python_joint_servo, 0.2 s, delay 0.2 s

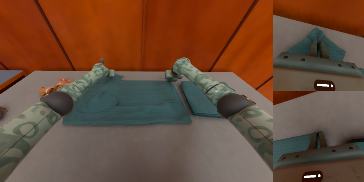R joints 83 22 -58 51 69 -78 47, 779 -251 778, 49 0 -87, -1 -100 0, 8. L joints 84 11 -61 33 50 -45 39, 848 215 777, 75 -1 -66, -1 -100 0, 11. Torso joints 184. Base. Head 0 45. Camera 219 0 1218, 71 0 -71, 0 -100 0
right.servo_j([1.448, 0.380, -1.004, 0.883, 1.212, -1.364, 0.814])
right.gripper.move(0.008)
left.servo_j([1.467, 0.200, -1.059, 0.575, 0.868, -0.786, 0.682])
left.gripper.move(0.011)
torso.move(0.184)
base.move(0.000, 0.000, 0.000)
head.move(0.002, 0.787)

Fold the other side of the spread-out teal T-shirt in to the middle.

right.servo_j([1.445, 0.374, -1.006, 0.886, 1.206, -1.360, 0.824])
right.gripper.move(0.005)
left.servo_j([1.458, 0.214, -1.058, 0.606, 0.870, -0.809, 0.698])
left.gripper.move(0.001)
